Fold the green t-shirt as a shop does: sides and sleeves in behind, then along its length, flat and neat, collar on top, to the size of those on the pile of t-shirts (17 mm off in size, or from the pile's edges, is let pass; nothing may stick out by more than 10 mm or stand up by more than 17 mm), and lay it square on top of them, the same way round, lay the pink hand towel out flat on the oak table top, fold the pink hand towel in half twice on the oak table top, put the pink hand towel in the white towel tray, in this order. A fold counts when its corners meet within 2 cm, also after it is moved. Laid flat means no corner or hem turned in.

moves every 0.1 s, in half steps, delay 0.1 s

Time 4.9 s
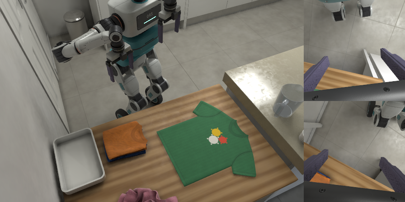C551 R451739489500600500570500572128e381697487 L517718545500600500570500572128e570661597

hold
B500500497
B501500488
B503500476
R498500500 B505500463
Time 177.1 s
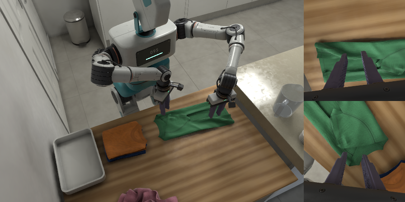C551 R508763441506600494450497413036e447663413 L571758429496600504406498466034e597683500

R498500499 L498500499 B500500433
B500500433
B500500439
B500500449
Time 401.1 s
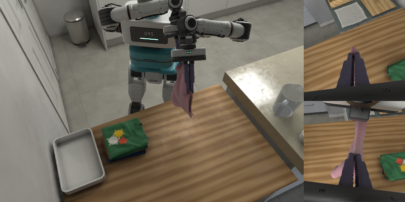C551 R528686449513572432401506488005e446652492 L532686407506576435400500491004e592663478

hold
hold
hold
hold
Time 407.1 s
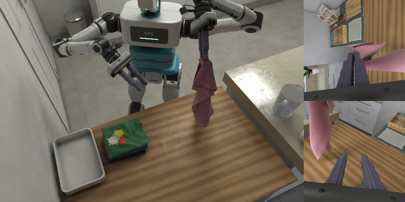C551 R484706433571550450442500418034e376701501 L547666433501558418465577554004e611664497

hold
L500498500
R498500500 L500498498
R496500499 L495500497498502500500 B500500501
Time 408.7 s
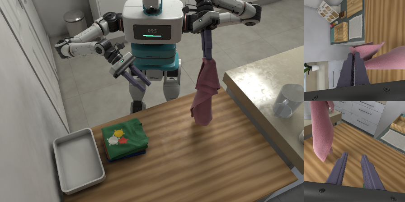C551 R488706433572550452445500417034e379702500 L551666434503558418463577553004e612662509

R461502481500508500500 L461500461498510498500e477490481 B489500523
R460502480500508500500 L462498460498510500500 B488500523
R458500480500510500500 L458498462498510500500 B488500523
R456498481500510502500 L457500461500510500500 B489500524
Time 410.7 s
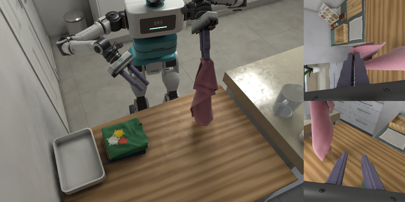C551 R485706433571550451443500418034e380701505 L548666433502557418465577553004e600657532

R487500501500502500500 L486500497 B500500506
R489500502 L490500498500502498500 B500500509
R490500500500502500500 L491500496500504500500 B500500511
R485500501500504500500 L483500494500504500500 B500500514
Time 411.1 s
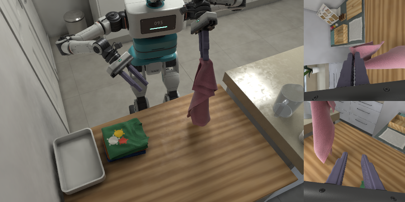C551 R485706433571550451443500418034e379701505 L548666433502557418465577553004e599657533

R479500503500504500500 L477498492498504500500 B500500516
R473500501500506500500 L473498491499506498500 B500500518
R468500502500506500500 L470500488501506498500 B500500519
R464500502500506500500 L464500486500508500500 B500500520
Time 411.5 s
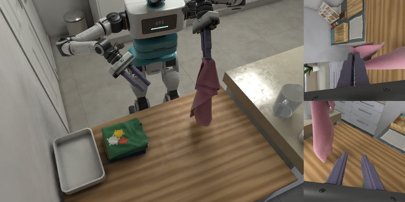C551 R487706433572550451444500417034e380701503 L550666434503557418464577552004e599657536

R460500503500508500500 L460500486500508500500 B500500521
R460500502500508500500 L458498487498508499500 B500500523
R457500503500508500500 L456498486498508499500 B500500523
R456500504502508501500 L457498483500510500500 B500500523
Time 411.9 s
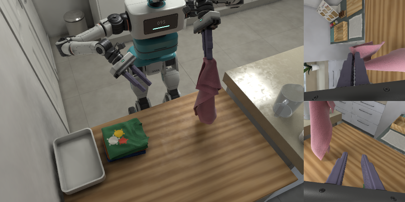C551 R489706433572550452445500417034e380700502 L552666434504557418463577552004e597657539

R454500502502508501500 L453500483500510500500 B500500523
R454500501500510500500 L453500484498510499500 B500500523
R455500503500510500500 L453500483498508499500 B500500521
R455500502500508500500 L455500483500508500500 B500500520
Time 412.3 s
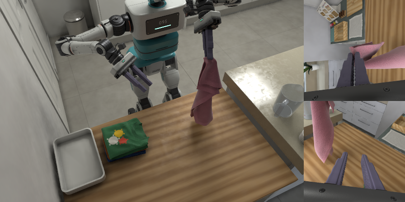C551 R489706433572550453445500416034e380699501 L552666434504557418463577552004e595657542

R455500502500508500500 L456500485500510500500 B500500519
R459500503500508500500 L460500486498510499500 B500500517
R463500502500508500500 L462498486498508499500 B500500515
R465500503500506500500 L464498486498506499500 B500500513
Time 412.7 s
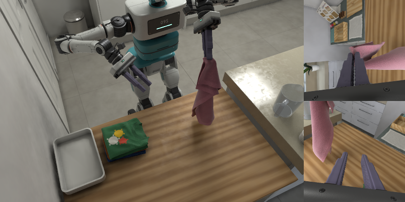C551 R488706433572550452445500417034e379697503 L551666434503557418463577552004e592657544

R468500501500506500500 L468498488500506500500 B500500510
R472500501 L473500490500506500500 B500500507
R478500502500504500500 L479500493 B500500505
R484500500 L482500495499504497500
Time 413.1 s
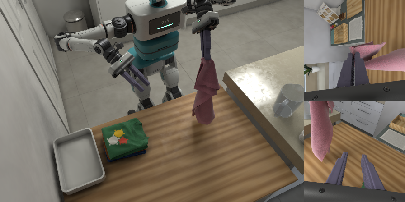C551 R486706433572550451444500417034e378694507 L549666433502557418464577553004e589657544

R488500500500502500500 L487498495
R490500501500502500500 L491498495500502500500
R495500502
R497500501 L497500501
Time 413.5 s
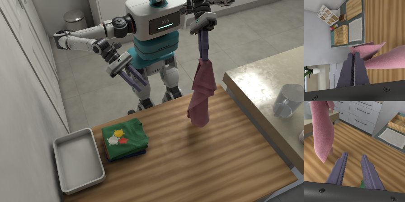C551 R484706433571550450442500418034e377694508 L546666432501557418465577553004e587657543

R498500499
hold
L500500500
hold
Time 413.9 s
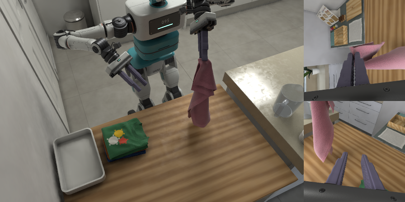C551 R483706433571550450442500418034e377694509 L546666432501557418465577553004e587657543

hold
hold
hold
hold
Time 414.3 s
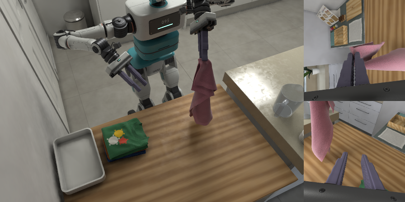C551 R483706433571550450442500418034e377694509 L546666432501557418465577553004e587657543

hold
hold
hold
hold
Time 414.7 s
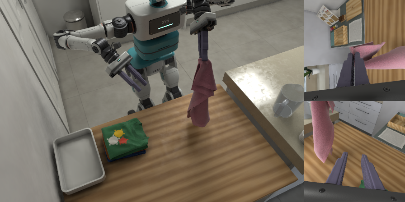C551 R483706433571550450442500418034e377694509 L546666432501557418465577553004e587657543

hold
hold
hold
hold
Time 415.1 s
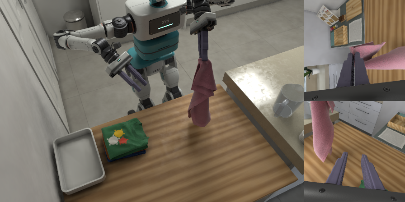C551 R483706433571550450442500418034e377694509 L546666432501557418465577553004e587657543

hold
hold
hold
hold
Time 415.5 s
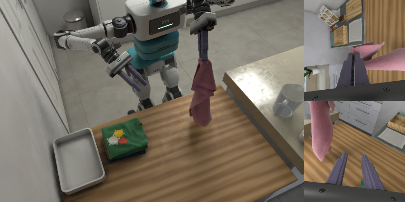C551 R483706433571550450442500418034e377694509 L546666432501557418465577553004e587657543

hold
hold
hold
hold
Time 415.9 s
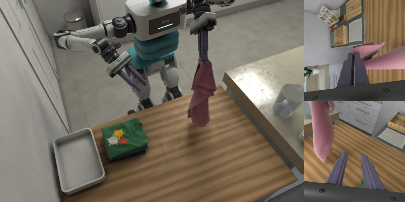C551 R483706433571550450442500418034e377694509 L546666432501557418465577553004e587657543

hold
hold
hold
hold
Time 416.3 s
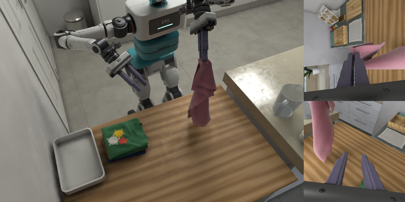C551 R483706433571550450442500418034e377694509 L546666432501557418465577553004e587657543

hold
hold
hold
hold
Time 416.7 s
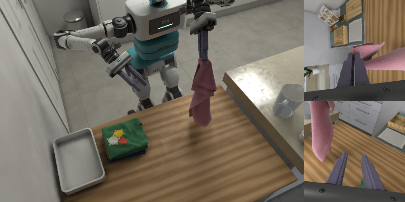C551 R483706433571550450442500418034e377694509 L546666432501557418465577553004e587657543

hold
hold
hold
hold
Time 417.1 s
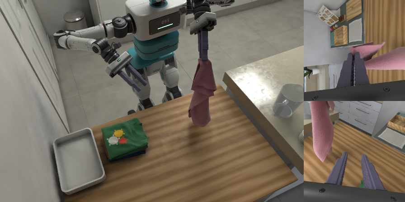C551 R483706433571550450442500418034e377694509 L546666432501557418465577553004e587657543

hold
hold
R512496500499498497500
R525494500497496496500
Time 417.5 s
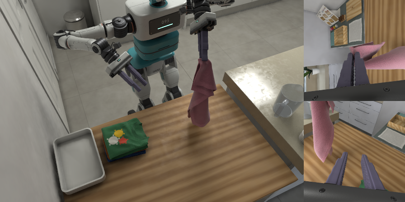C551 R483706433571550450442500418034e377694509 L546666432501557418465577553004e587657543

R544490499495494493500
R557486500494492490500
R564482499493490487500
R569482499493490487500
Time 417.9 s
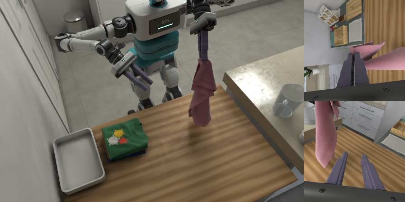C551 R492704433575544452446501416034e380695503 L546666432501557418465577553004e587657543

R571482500493490487500
R571480500492490486497
R570482497492490486497
R570484497493490487500
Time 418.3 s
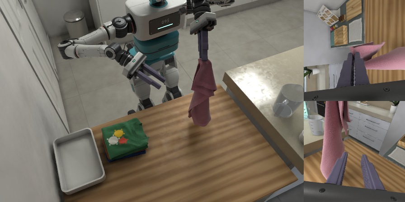C551 R507699433583534456453501412034e386699493 L546666432501557418465577553004e587657543

R568490492492492489500
R566494488494494490500
R561500485497496494500
R554506484
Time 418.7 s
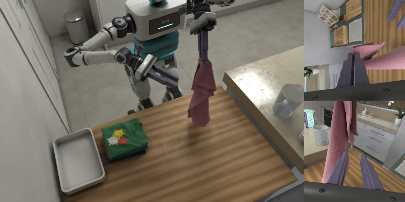C551 R522697431588525460458500409031e396703483 L546666432501557418465577553004e587657543

R540508485e538504473
R527506488
R513502493
hold
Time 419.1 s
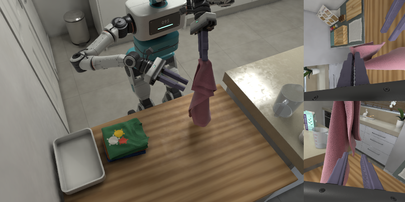C551 R532698428589524460459500409031e404705477 L546666432501557418465577553004e587657543

hold
hold
hold
hold
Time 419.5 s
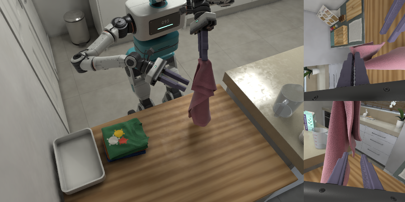C551 R532699428589524460459500409031e404705477 L546666432501557418465577553004e587657543

hold
hold
hold
R506500497
R515502494
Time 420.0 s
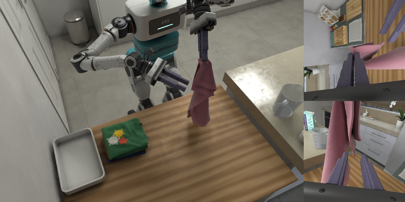C551 R532699428589524460459500409031e404705477 L546666432501557418465577553004e587657543

R523504492
R529506489
R531506485
R530504487
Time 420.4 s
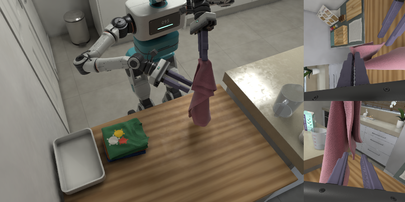C551 R537699426589524460459500409031e409706474 L546666432501557418465577553004e587657543

R524502490
R517502494
hold
hold
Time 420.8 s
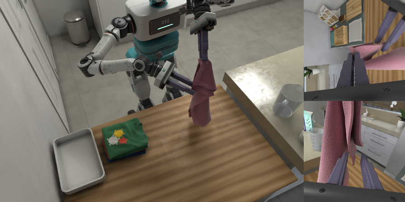C551 R542700424589524460459500409031e414708471 L546666432501557418465577553004e587657543

R498500499
R500500500500500500469
hold
R500500500
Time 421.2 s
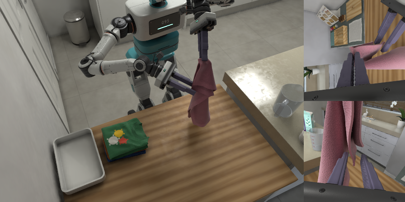C551 R542700424589524460459500409031e414708471 L546666432501557418465577553004e587657543

hold
hold
hold
hold
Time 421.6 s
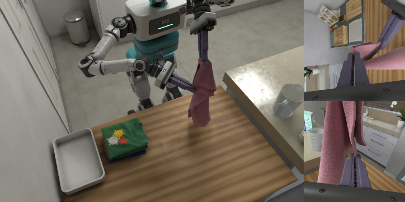C551 R542700424589524460459500409003e414708471 L546666432501557418465577553004e587657543

hold
hold
hold
hold
hold
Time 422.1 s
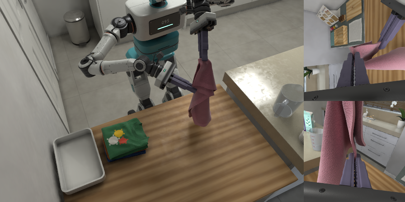C551 R542700424589524460459500409003e414708471 L546666432501557418465577553004e587657543

hold
R496496498 L499498502500500500516
R493492496 L499498502500500500530
R487484495 L500496504
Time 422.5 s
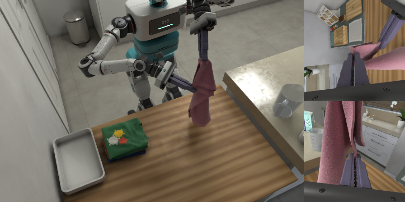C551 R542700424589524460459500409003e414708471 L546666432501557418465577553004e587657543

R483478493 L500492512
R480470491 L499486522
R475466491 L500482530
R481472494495500504500 L508490527500498504500
